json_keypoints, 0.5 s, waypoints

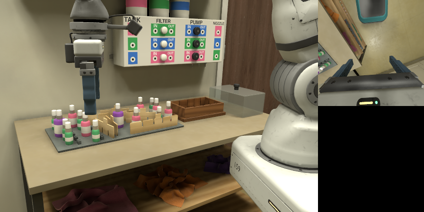R 495 -58 247, 0 0 -100, 1 100 0, 110. Base. Camera 453 487 382, -17 -95 -26, -99 17 2
{"arm": {"points": [494.9, -57.5, 367.3, 494.3, -122.9, 247.5, 495.4, 7.1, 247.0]}, "base": [0.0, 0.0, 0.000]}

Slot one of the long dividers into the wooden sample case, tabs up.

{"arm": {"points": [495.4, -58.5, 366.9, 495.4, -123.6, 246.9, 495.4, 6.4, 246.9]}, "base": [27.8, 5.3, -0.317]}
